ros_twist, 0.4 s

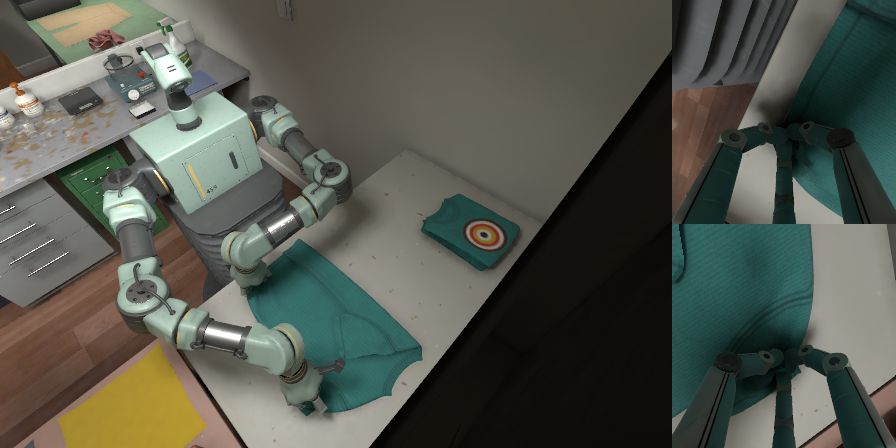R 698 -188 13, 27 0 -96, 48 -87 14, 2, tips 0 -9 142, 8 4 142, -8 5 142. L 336 -111 14, -24 0 -97, 48 87 -12, 0, tips 0 12 143, 5 -2 138, -6 -3 139. Base. Camera 896 -237 901, -48 39 -78, 69 72 -6

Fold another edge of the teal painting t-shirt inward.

right_twist: {linear: {x: 0.000, y: 0.000, z: 0.000}, angular: {x: 0.00, y: 0.00, z: 0.00}}
right_gripper: {position: 0.019}
right_thumb: {thumb_x: 0.000, thumb_y: 0.000, thumb_z: 0.000}
right_index: {index_x: 0.000, index_y: 0.000, index_z: 0.000}
right_middle: {middle_x: 0.000, middle_y: 0.000, middle_z: 0.000}
left_twist: {linear: {x: 0.005, y: -0.003, z: -0.001}, angular: {x: 0.00, y: 0.00, z: 0.00}}
left_gripper: {position: 0.000}
left_thumb: {thumb_x: 0.000, thumb_y: 0.020, thumb_z: 0.021}
left_index: {index_x: 0.035, index_y: -0.021, index_z: 0.030}
left_middle: {middle_x: -0.033, middle_y: -0.020, middle_z: 0.031}
cmd_vel: {linear: {x: 0.000, y: 0.000}, angular: {z: 0.000}}
